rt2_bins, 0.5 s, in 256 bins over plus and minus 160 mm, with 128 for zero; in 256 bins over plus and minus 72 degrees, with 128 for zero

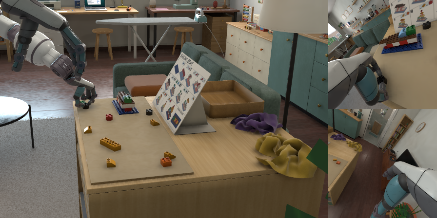R 632 -366 486, -1 0 -100, 100 0 -1, 119, tips 21 -14 152, 30 130 154, 6 130 155. L 505 648 20, -1 1 -100, -56 -83 0, 13, tips 24 -34 133, 26 -80 135, 9 -54 89. Base. Camera 909 -1314 736, -1 94 -35, 100 2 2

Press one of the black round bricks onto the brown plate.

0 128 128 128 128 128 128 0 128 128 128 128 128 128 128 128 128 131 129 139 128 128 126 255 128 132 130 128 124 131 128 128 122 128 128 128
